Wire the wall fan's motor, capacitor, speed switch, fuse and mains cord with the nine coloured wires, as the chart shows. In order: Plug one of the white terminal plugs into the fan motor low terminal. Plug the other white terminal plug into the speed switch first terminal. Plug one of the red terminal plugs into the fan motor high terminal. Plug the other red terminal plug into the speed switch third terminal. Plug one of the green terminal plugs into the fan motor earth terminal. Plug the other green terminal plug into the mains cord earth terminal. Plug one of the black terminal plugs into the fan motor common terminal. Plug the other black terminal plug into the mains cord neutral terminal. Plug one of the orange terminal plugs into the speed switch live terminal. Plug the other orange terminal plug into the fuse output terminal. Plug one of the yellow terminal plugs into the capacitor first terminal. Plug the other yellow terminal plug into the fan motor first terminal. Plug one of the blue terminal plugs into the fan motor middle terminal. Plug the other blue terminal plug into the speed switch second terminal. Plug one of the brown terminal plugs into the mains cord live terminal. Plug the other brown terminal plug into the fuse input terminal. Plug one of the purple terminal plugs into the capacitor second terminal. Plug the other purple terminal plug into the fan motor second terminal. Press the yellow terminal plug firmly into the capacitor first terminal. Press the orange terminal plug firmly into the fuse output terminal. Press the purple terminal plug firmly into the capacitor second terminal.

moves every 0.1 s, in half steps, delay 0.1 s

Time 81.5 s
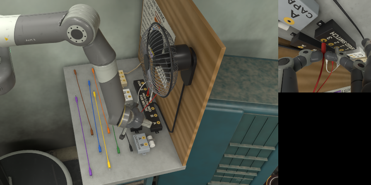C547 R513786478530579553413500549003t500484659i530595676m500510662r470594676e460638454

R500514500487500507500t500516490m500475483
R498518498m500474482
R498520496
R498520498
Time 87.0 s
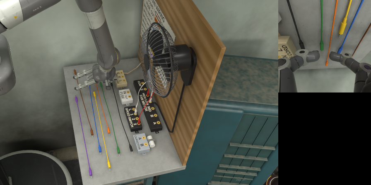C547 R463791541482592535404491474020t500477658i530625657m500521660r470625657e444634507

R498538504500506500500
R500540502500506500500e517532490
R500532502500506500500e515528489
R500520498500506498500e509516493
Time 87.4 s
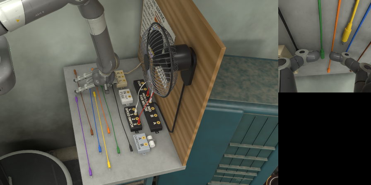C547 R463799541483592536403491478020t500477657i530625657m500521660r470625657e447641506

R498508500t500500501e504506496
hold
hold
Rt500499502
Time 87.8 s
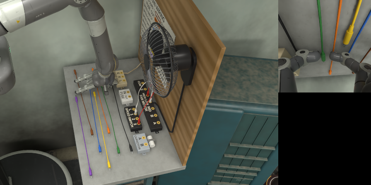C547 R463800541485592536402492480019t500478656i530625657m500521660r470625657e448641505

Rt500502502m500496500
Rt500503502m500495500
Rt500503501
Rt500503501m500495500
Rt500503501m500495500
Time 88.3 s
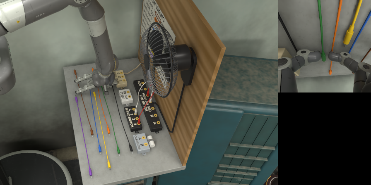C547 R464800541485592536402492480013t500481657i530625657m500517660r470625657e448641505

Rm500495500
Rt500503501m500495500
R498508500t500503501m500495500
Rt500503501m500495500
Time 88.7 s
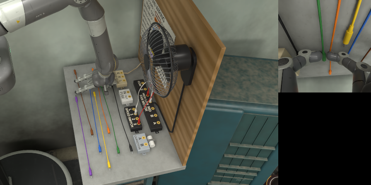C547 R463799541485592536402492480006t500484657i530625657m500513660r470625657e448641506

Rt500503501m500501500
Rt500503498i500497502m500492496r500497502
Rt500509495i500493506m500483490r500494506
R496506500t500512492i500492506m500476485r500493506
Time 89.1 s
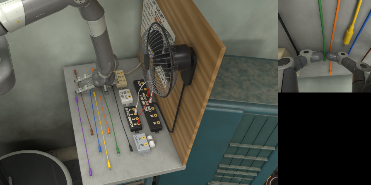C547 R464800541485592536402492480004t500485657i530623658m500513660r470623659e448641506

R498500500i500492506r500492506
R498494500t500513492i500492506r500492506
R500482500i500492506r500492506
R500470500i500492505m500476485r500492505
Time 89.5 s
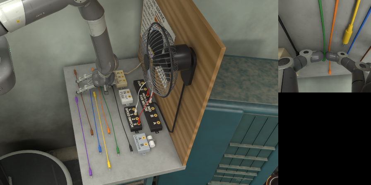C547 R463799541484592536402491480003t500485658i530615664m500512660r470613666e447640506

R498474500t500511494i500492505m500481489r500492505
R500482500t500508495i500492505m500486492r500492505
R500492500t500506496i500492505m500489493r500492505
Rt500507496i500492505r500492504
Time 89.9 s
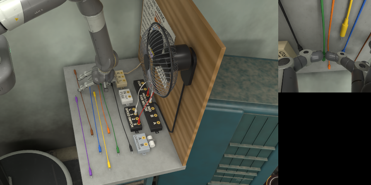C547 R463794541485592536402492480003t500485658i530605671m500511660r470604672e446636506

Ri500491504r500496502
Ri500492504r500497501
Ri500495502r500497501
hold
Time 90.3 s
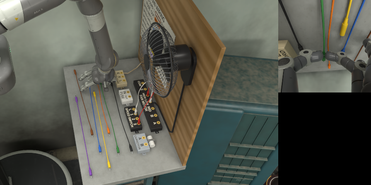C547 R463794541485592536402492480003t500485658i530595676m500511660r470597675e446636506

hold
R500492502
R497484508
R494480522
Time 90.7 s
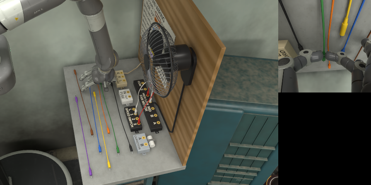C547 R463792542485592536402492480003t500485658i530594676m500511660r470595676e445634506

R491480535
R488484545
R490488543502498498500
R497484528507490491500
